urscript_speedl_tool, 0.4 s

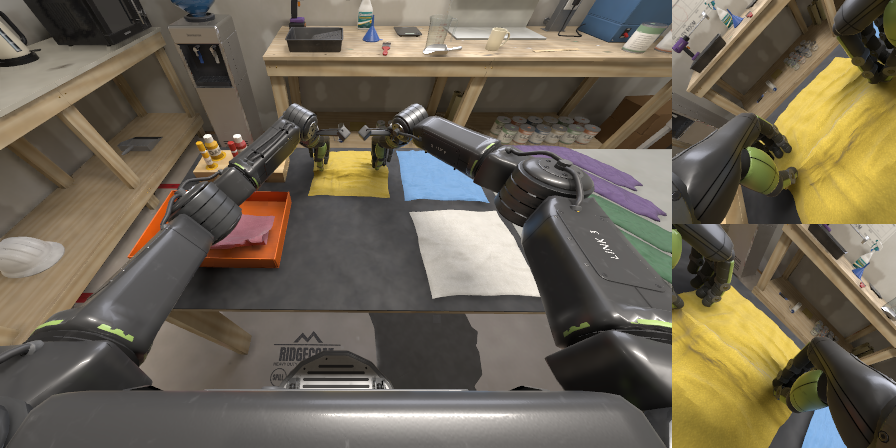R 132 462 604, -3 100 1, -19 -1 98, 0, tips 14 38 124, 21 47 125, 4 48 125, -13 47 121, -27 49 109. L -44 462 608, 1 100 1, -22 2 -98, 21, tips 15 -29 124, 21 -65 126, 4 -65 125, -13 -65 122, -27 -67 109. Base. Head 0 52. Camera 494, 0 79 61, 100 0 0

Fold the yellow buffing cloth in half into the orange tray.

speedl(in_tool([0.000, 0.000, -0.001, 0.00, 0.00, 0.00]), a=5) # right
rq_move(255) # right
set_thumb([0.000, -0.007, 0.003]) # right
set_index([0.001, 0.010, 0.003]) # right
set_middle([0.000, 0.000, 0.000]) # right
set_ring([0.000, 0.009, 0.000]) # right
set_little([0.000, 0.010, 0.000]) # right
speedl(in_tool([0.000, -0.001, -0.003, 0.00, 0.00, 0.00]), a=5) # left
rq_move(199) # left
set_thumb([0.000, 0.000, 0.000]) # left
set_index([0.000, 0.000, 0.000]) # left
set_middle([0.000, 0.000, 0.000]) # left
set_ring([0.000, 0.000, 0.000]) # left
set_little([0.000, 0.000, 0.000]) # left
set_base([0.000, 0.000, 0.000])
set_head([0.00, 0.00])
